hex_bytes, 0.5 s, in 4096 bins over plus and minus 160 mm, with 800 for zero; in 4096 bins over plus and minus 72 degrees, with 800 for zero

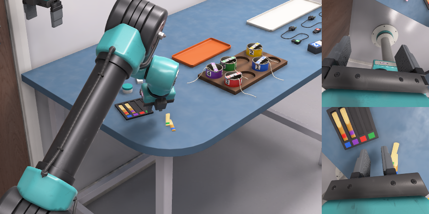R -15 886 1409, -14 87 48, 96 0 28, 26. L -349 641 1512, 0 100 0, 84 0 -55, 94. Camera 943, 0 53 84, 100 -1 0

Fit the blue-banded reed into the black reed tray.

5B59E68157C5804861B16800800800800800800000
